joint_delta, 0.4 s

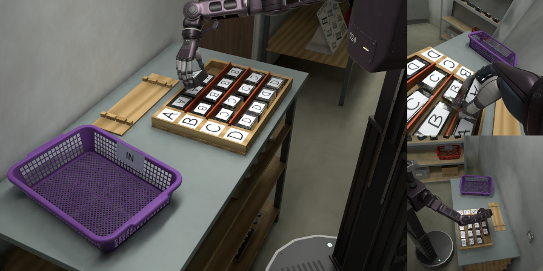R joints 25 57 -22 58 102 -79 -68, 425 -406 145, -19 19 -96, 66 75 1, 79, tips 13 -9 104, 17 82 106, 3 82 105, -11 80 102, -23 78 91. Torso joints 849. Base. Camera 736 894 924, -20 -77 -61, -97 25 1

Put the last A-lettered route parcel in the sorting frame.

R501500501494501497494485t499515503i501494501m500492500r500496501l500501500 B487485500
